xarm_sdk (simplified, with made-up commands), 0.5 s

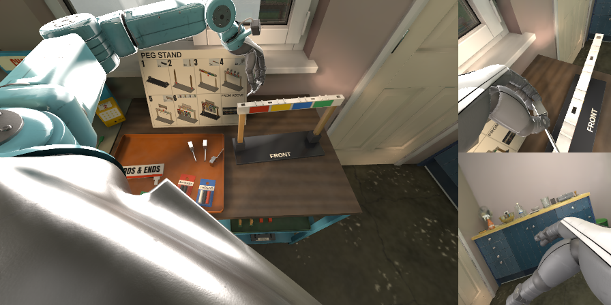R 233 -493 100, 93 16 -34, 25 -93 25, 96, tips 15 -12 123, 21 106 124, 4 106 125. L 548 278 269, -13 -40 -91, -98 -12 19, 25, tips 15 -26 124, 21 -67 125, 4 -65 125. Base. Head 38 55. Camera 108 44 603, 45 35 -82, 62 -79 0
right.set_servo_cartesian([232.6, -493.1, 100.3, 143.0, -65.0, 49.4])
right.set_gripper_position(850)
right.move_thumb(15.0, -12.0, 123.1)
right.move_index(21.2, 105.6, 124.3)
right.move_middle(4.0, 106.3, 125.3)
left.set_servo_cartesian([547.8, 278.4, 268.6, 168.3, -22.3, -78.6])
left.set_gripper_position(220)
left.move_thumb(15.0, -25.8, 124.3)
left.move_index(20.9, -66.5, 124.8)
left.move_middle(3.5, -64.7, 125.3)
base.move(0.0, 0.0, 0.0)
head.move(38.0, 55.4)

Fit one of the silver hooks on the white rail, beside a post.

right.set_servo_cartesian([232.3, -493.1, 100.4, 143.0, -65.0, 49.4])
left.set_servo_cartesian([541.6, 252.5, 292.4, 175.9, -25.3, -61.7])
left.set_gripper_position(87)
left.move_thumb(16.3, -40.0, 120.4)
left.move_index(20.4, -59.4, 123.1)
left.move_middle(4.0, -59.0, 123.2)
head.move(37.9, 55.4)
